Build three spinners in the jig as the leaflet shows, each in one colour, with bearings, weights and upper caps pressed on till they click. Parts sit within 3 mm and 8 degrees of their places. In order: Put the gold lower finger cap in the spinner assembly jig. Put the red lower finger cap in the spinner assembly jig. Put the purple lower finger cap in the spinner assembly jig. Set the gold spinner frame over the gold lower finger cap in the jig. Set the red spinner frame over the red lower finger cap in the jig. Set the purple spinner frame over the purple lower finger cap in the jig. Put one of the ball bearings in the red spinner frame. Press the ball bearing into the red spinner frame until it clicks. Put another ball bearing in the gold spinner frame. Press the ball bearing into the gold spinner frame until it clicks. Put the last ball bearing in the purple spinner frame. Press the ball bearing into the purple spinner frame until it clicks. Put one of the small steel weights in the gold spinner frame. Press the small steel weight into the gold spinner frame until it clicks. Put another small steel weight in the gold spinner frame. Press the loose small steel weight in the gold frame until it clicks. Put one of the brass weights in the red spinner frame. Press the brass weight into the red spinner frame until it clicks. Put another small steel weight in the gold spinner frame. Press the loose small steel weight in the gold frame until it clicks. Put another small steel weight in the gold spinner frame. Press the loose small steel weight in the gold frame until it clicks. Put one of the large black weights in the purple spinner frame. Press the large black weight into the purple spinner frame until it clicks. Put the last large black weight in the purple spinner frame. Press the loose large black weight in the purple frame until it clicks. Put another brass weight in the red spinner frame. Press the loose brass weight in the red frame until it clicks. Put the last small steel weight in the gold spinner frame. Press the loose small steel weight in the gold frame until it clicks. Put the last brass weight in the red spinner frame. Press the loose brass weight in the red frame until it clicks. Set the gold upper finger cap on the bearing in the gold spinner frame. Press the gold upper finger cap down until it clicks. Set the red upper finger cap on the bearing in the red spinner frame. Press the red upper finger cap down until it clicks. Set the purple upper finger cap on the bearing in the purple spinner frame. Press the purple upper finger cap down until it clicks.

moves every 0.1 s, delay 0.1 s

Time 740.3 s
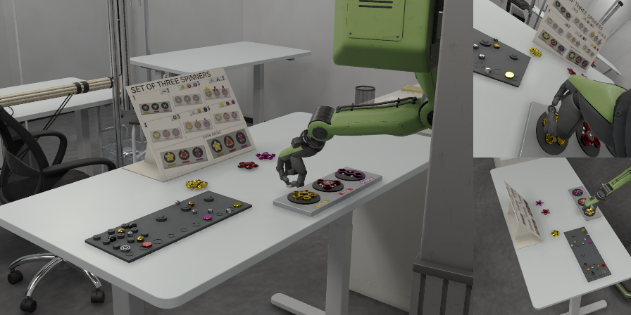C518 R539652650499600501449499586008t517531607i518562608m507545564r490542558e615584595

R513508503500502499500
R505504501
R501501500
hold
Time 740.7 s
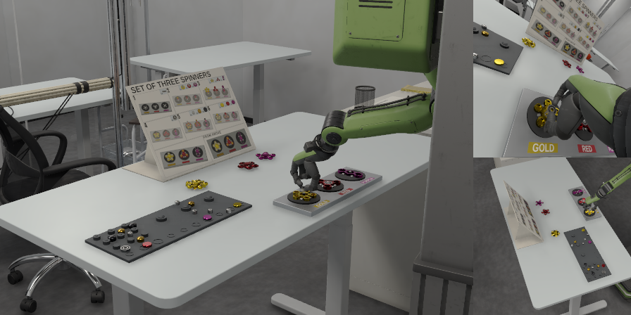C518 R546655651500600501452499588008t517531607i518562608m507545564r490542558e619581596

R500500500500500500500
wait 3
R500501500
R500502500
R500502499t501504498i500496499
R500502499
